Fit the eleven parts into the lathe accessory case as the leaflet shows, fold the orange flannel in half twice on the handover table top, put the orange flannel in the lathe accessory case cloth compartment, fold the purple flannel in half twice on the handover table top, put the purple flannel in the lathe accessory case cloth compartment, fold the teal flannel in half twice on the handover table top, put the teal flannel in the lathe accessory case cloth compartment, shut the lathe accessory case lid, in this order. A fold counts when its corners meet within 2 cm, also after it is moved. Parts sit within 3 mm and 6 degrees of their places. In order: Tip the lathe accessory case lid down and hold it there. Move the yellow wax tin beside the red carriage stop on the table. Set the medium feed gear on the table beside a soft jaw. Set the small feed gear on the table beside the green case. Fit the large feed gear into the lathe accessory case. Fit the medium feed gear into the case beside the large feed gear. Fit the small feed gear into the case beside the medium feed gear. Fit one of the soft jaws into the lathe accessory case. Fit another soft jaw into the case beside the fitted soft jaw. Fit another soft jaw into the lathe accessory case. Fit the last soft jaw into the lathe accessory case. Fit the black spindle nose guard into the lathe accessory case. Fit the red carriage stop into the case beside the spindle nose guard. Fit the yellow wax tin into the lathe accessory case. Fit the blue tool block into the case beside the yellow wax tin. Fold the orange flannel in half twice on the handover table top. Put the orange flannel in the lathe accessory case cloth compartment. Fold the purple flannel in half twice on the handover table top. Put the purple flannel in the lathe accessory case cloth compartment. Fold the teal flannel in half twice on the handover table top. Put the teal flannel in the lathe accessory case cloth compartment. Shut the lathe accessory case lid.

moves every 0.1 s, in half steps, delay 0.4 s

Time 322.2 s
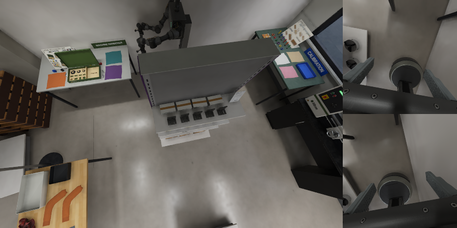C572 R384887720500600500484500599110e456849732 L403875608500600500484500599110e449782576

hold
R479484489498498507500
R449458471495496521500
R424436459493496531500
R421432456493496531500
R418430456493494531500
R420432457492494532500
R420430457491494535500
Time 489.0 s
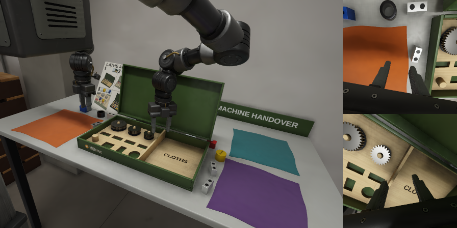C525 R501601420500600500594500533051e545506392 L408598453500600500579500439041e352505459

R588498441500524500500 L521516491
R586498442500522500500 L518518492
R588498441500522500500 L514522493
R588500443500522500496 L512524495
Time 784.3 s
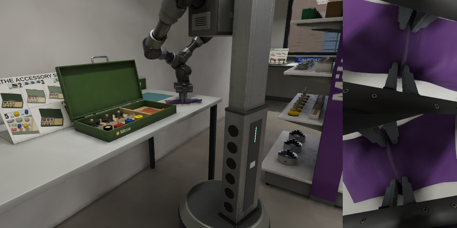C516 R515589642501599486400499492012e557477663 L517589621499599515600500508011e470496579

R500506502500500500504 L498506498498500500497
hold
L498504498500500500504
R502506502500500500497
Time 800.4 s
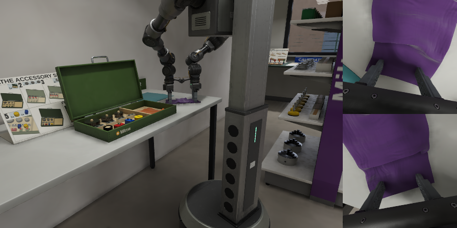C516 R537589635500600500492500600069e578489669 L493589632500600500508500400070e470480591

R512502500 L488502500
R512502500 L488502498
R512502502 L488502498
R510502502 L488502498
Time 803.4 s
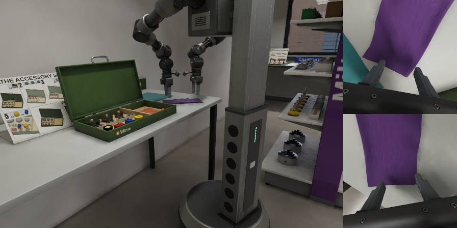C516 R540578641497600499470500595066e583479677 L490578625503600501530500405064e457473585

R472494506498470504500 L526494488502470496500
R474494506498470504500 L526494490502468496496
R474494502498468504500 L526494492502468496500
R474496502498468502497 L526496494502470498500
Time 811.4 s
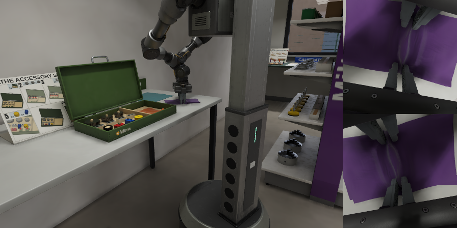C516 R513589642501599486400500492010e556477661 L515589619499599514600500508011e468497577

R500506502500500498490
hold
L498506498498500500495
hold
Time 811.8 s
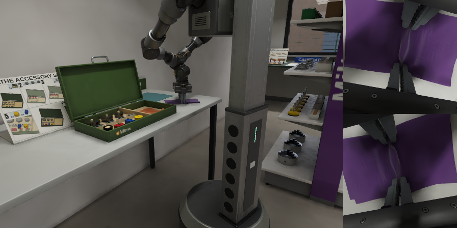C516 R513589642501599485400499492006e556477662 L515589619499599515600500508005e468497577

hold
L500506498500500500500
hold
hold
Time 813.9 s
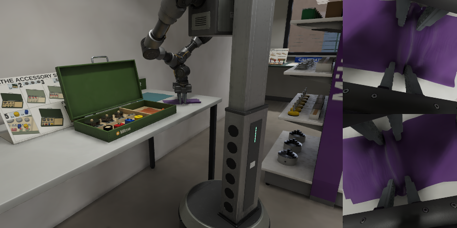C516 R513589642501599485400500492029e556477661 L515589619499599515600500508029e468497577

hold
R502506500500500500505 L500504500500500500504
hold
R502504500
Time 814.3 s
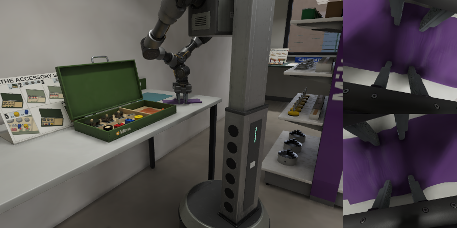C516 R513589642501599486400500492042e556477661 L515589619499599515600500508042e468497577

R502498502 L500496500
R502490502502500500500 L500488500
R500480502506500500500 L500480502506500502500
R500474500510500502493 L500476502512500502495
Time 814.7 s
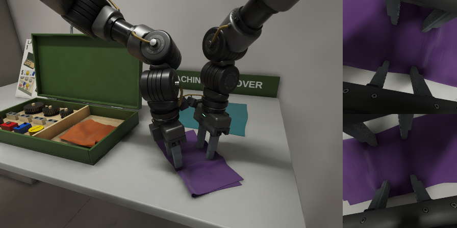C525 R520590376487599495464500593047e551477340 L499590367514599505536500407046e445497401

R498476499506500487495 L500478500506500487500
R498482499506500487500 L500482500504500487500
R498490499504500487500 L500490500504500487500
R502496501503500488500 L500496500503500488500
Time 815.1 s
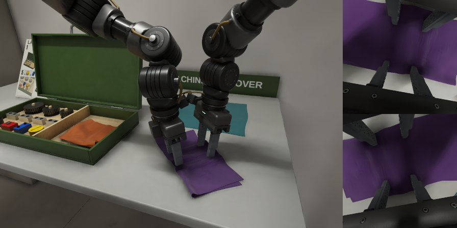C525 R521587376489599496464500593047e552476341 L499587368516598506536500407047e445497402

hold
hold
hold
hold
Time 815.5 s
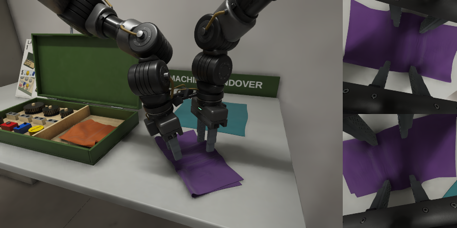C525 R520584376497600499464499593042e553473342 L499584368524597509536500407041e440496405

hold
hold
L498502499
hold
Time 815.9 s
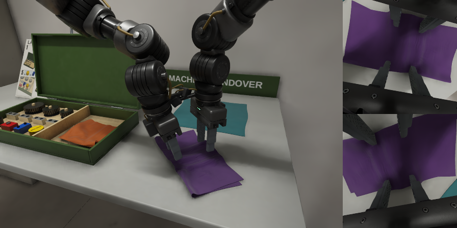C525 R521584376500600500464500593042e552473342 L499584368527596510536500407041e439497405

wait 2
R504494487 L497494512499500502500
R509488474 L491488526498500506500
R519486455 L487486548497500510500e497472526
R522490444 L487488563496500513500
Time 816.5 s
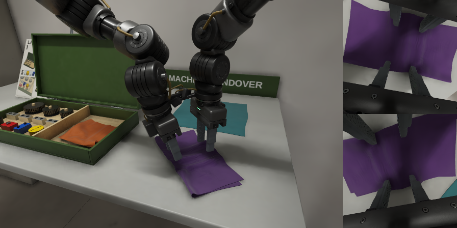C525 R520584376500600500464500593042e552473342 L499584367527596510536500407041e439497405

R524494436 L495492576494500515500
R524496436 L509494579493500517500
R522500444 L526500576493500519500
R517504455 L546504567493500519500
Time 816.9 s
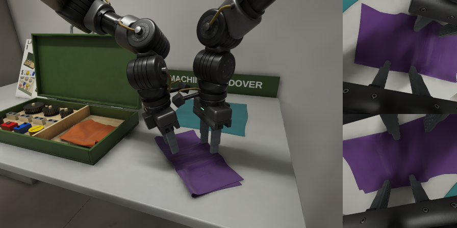C525 R523582369500600500464500593042e557471340 L497582374522597508536500407041e438494408

R511512468 L555510555495500517500
R508518479e510520480 L557516543496500515500
R505524489e503530480 L544522529497500510500
R501526496e498530485 L528524518498500506500
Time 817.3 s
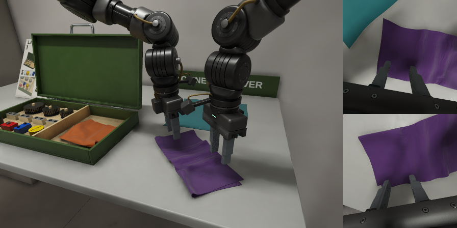C525 R527581357500600501464499593042e566470333 L500581390510599503535499407041e441488412

R499526498e492526492 L510526509
R498524499 L503524503
R498520499 L499520502
R499514502 L500516500
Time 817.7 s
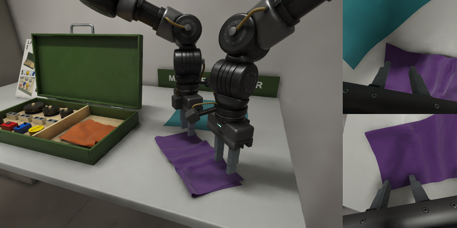C525 R529585354500600500464500593042e569474329 L510585398501600500535499406041e456485403

R500508500
L500504500
R501504498 L499504502
R504502495 L499504504
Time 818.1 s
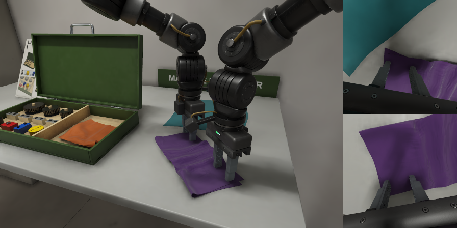C525 R529589354500600500464500593042e567478327 L511589398500600500535500406041e460487397

R504502493 L498504506
R505504491 L496504505
R503504490 L496504507
R503502490 L496504507
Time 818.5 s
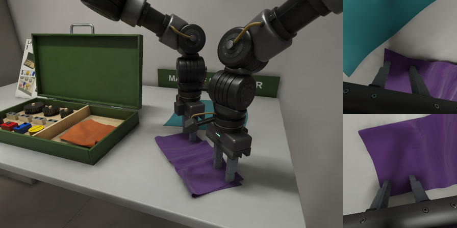C525 R529590353500600500464500593042e567479327 L511590398500600500535500406041e460487396

R503502490 L496504507
R504504493 L496504507
R502504494
hold
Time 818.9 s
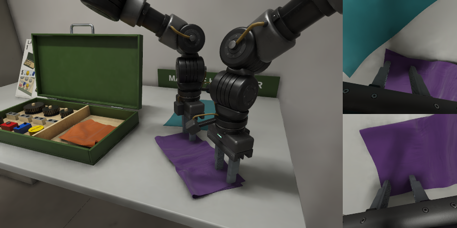C525 R529590352500600501464499593042e568479326 L511590399500600500535500406041e460487397

hold
hold
R501494498 L499494504
R502484499 L499484504500498500490
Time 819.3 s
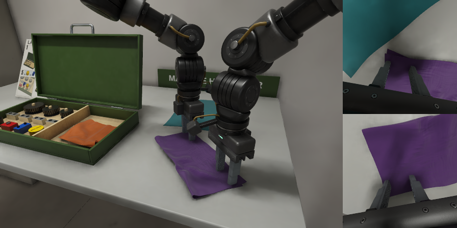C525 R530590351500600501464499593042e568479325 L511590399500600500535500406041e460487397

R512478503 L510478509
R521476508 L520476512500500500475
R528482512 L529482516
R532490513 L533490517500500500497
R528500512 L527502514
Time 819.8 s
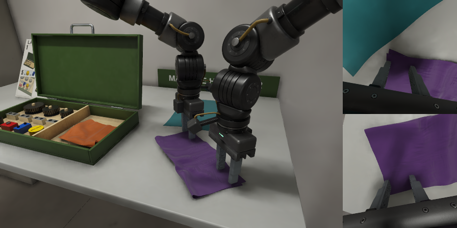C525 R530588351500600500464500593042e569478325 L511588400500600500536500407033e459486398

R519506507 L516506509
R507506504 L505506504
L501500502
L499500502
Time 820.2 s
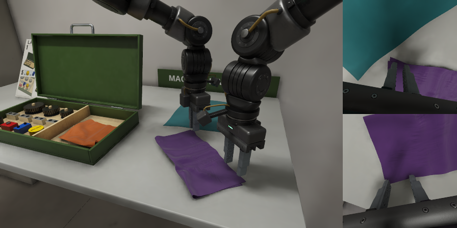C525 R536585353500600500464500593042e572474325 L516585403500600500536499407014e464483394

hold
R501500498
R501502498 L500504500
R500508500 L496514501499500502500e517506467
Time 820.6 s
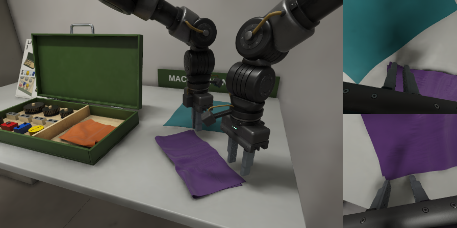C525 R538586354500600500464500593042e572474324 L518586404500600500536499407014e469483388

R499516502 L501518504
R499520502 L509514507502500499500e521510454
R500518500 L509510505e503506488
R500512500 L499512502500500500500e497504503
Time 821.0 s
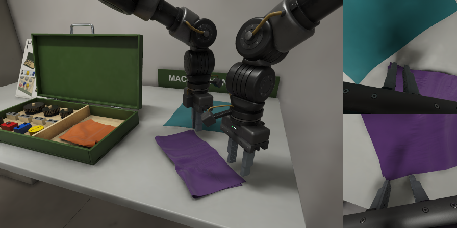C525 R538586354500600500464500593042e572474324 L518587404500600500536499407014e469484388

R499508502 L498510501e499504498
hold
hold
R501504496 L498504499
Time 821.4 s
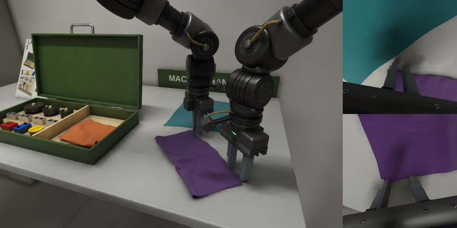C525 R538590354500600500464500593042e571477324 L519590405500600500536500407014e473485380

R500504494 Le496496513
R500504492 L496502501
R501504490
R501504490 L495504503
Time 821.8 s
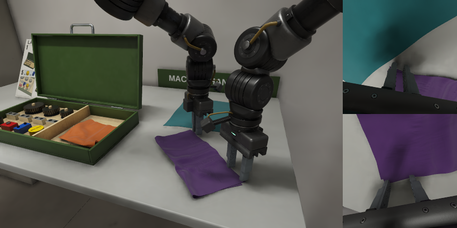C525 R538590354500600500464500593042e571477324 L518590405500600500536500407014e473486380

R501504490 L495502503
hold
R502504494
hold
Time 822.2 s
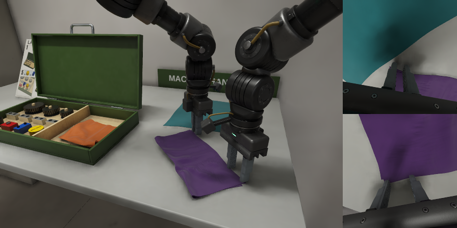C525 R537590353500600500464500593042e571477324 L518590405500600500536500407014e472484383

hold
R502504492
R503504490
R503504488
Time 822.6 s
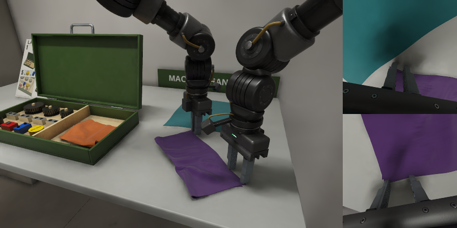C525 R537590352500600500464499593042e572477323 L517590406500600500536500407014e471484384

R503504490
R503504488
R503504490
R502504492
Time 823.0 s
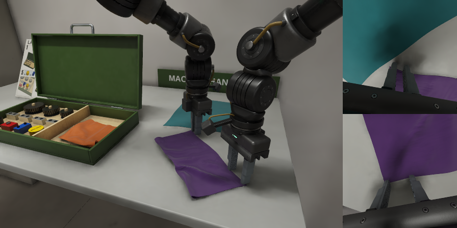C525 R538590352500600500464499593042e572477323 L517590406500600500536500407014e471484384

hold
hold
R501496496 L498496499
R501486496 L498486499500500500506
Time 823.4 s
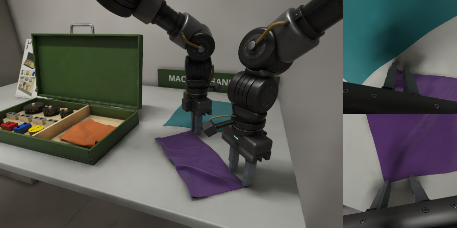C525 R538590350500600501464499593042e573477322 L517590406500600500536500407014e471484384

R498472499 L496472499
R495464505 L491464493500500500512
R483462510e499474518 L473464478
R473466513 L453468462501500496506e434484587
R465476519 L438474454503500490500
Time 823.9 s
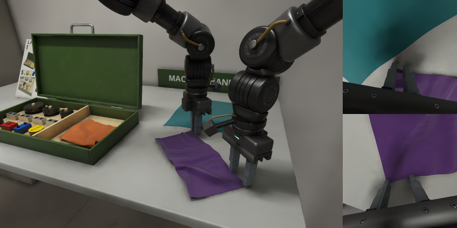C525 R538589349500600500464500593042e574477321 L517589406500600500536500407014e470483387

R462486523 L434482448504500487506
R464494533 L433492434504502485500
R468498541 L445500420504502485504
R471504550 L461506410505500483500
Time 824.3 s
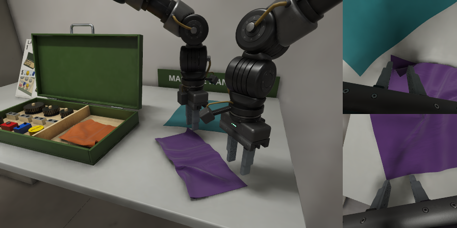C525 R535582351500600500464499593042e574472324 L512582401501600501536500407032e462477402

R474508557 L481508412507500483500e489532489
R475510559 L497512416506500485500e507532475
R477510558 L511512422504500485500e517530469
R483510547 L513512437503500488500e515528469
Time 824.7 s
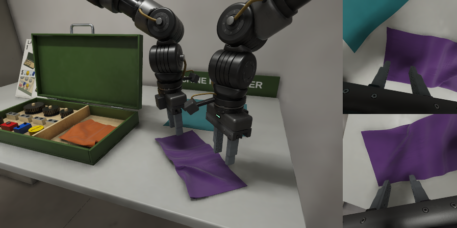C525 R529580356500600500464500593042e568472330 L501580391510599504536500407042e446479414

R486508534 L515508454502502492500
R493504519 L508504477
L503502490501500498500
L500500500
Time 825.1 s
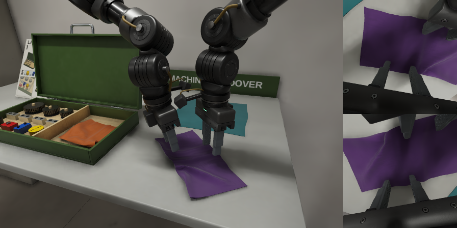C525 R523582370500600500464500593042e559474337 L498582372523597509536500407042e446486410

hold
hold
hold
R500514500 L504512499
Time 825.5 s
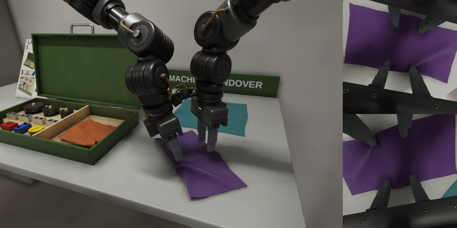C525 R521583374500600500464500593042e554475340 L500583366527596510536500407042e448489406

R499526502 L509522498
R498532501 L507526498
R498526501 L506522502
R500520500 L502518501
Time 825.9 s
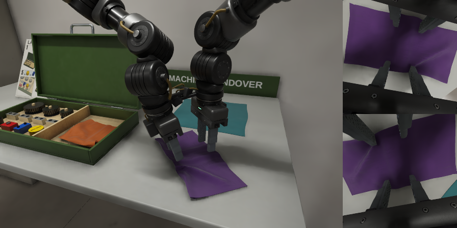C525 R521583374500600500464500593042e554475340 L500583366527596510536500407042e447489406

R500512500 L498514499
R501508498 L498510499
R500506500 L500506500
L500506500
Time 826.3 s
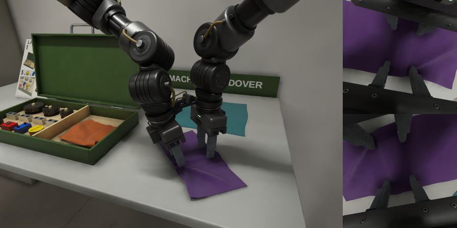C525 R521589375500600500464500593042e552479339 L501588366527596510536500407042e448491404

hold
hold
hold
R500504500500500500494 L500506500502500501494
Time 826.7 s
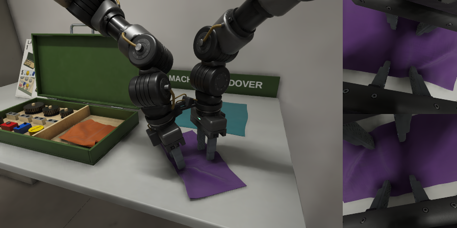C525 R521590374500600500464500593042e551480339 L501589366527596510536500407042e447492404

hold
hold
L499506502499500502500
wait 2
R500504500499500502497 L499506502502500501497
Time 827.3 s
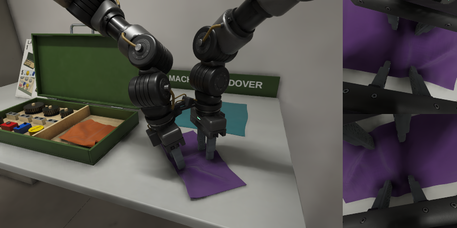C525 R521590374500600500464500593036e551480339 L501589366527596510536500407037e447492403

hold
hold
hold
R500504500500500500495 L499506504500500500495
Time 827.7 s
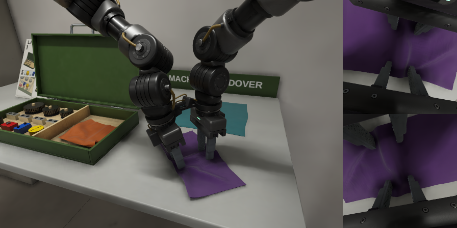C525 R521590374500600500464500593036e551480339 L501589366527596510536499407036e447492403

hold
hold
hold
R502504501500500500496 L499506504501500502496
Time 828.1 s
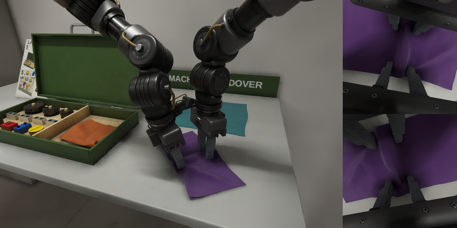C525 R521590374500600500464500593029e551480339 L501589365527596510536500407029e447493403

hold
hold
hold
R500504500500502500496 L499506504502500501496
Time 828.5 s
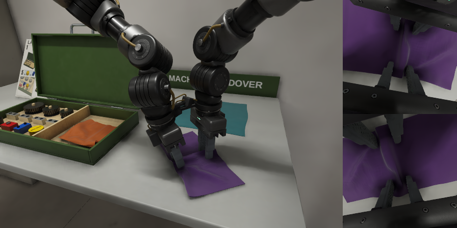C525 R521590374500600500464500593029e551480339 L501589365527596510536499407029e447492404

hold
hold
hold
R500504500499500502496 L499506502500500500495
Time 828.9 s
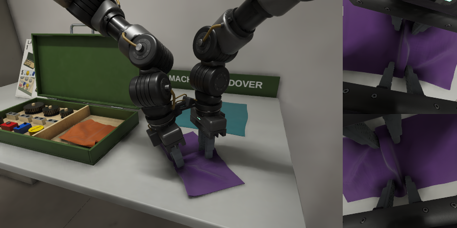C525 R521590374500600500464500593021e551480339 L501589365527596510536499407021e447492403

hold
hold
hold
hold
hold
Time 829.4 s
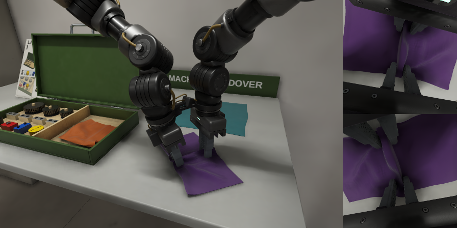C525 R521590374500600500465500594017e551480339 L501589365527596510536499407017e447493403

R501504502500500500495 L497506503501500502495
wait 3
R502504501500500500496 L499506504500500500496
hold
R502506501
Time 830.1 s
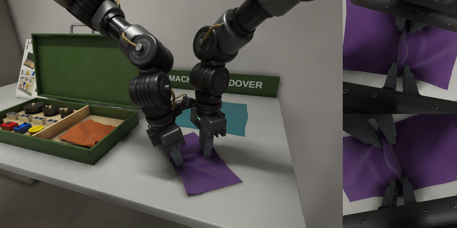C525 R521590374500600500464500593013e551480339 L501589365527596510536500407013e447493403

hold
R502506501500500500496 L499506502502500501497
L499506502502500501504e507498498
hold
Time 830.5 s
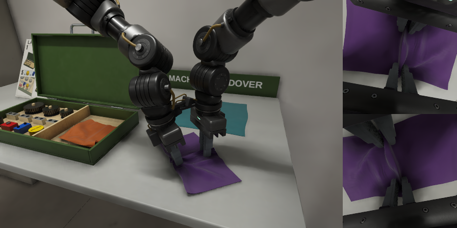C525 R521590374500600500464500593010e551480339 L501589366527596510536499407009e447493404

hold
L498506499499500502490
hold
hold
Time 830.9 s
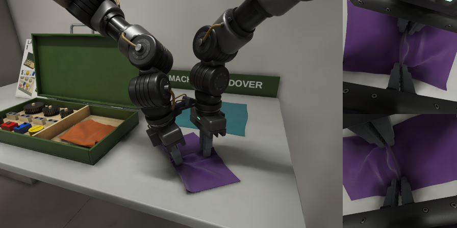C525 R520590374500600500464500593008e551480339 L501589366527596511536500407004e447492403

hold
hold
hold
hold
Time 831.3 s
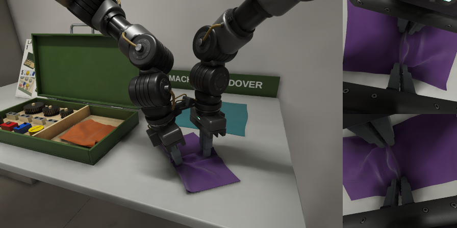C525 R520590374500600500464500593008e551480339 L501589366527596511536500407003e448492403

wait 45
R502496501 L498496501
R502484501 L498486501
R506474502 L499476502
R504468499e513474506 L498468499
R502458499e517466507 L498460499
R502450499 L498454499
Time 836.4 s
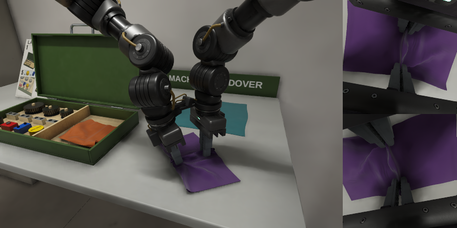C525 R520589374500600500464500593005e551480339 L501589366527596511536500407003e448492404

R504444501 L498448501e510470515
R504444499 L498446501e513466514
R504442501 L499444502
R502442501 L500446500
